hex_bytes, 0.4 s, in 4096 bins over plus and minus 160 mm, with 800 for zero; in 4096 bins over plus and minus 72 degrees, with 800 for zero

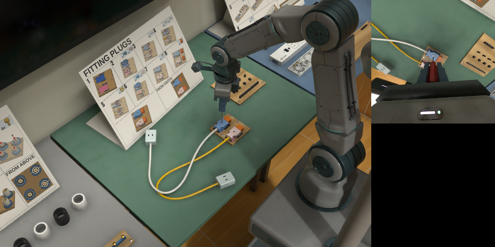R 93 1055 979, 0 100 1, 18 0 98, 20. Base. Camera 1932, -2 76 65, 100 2 0

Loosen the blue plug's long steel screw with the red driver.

7FE8027C97FC7FDBABDD8800800800
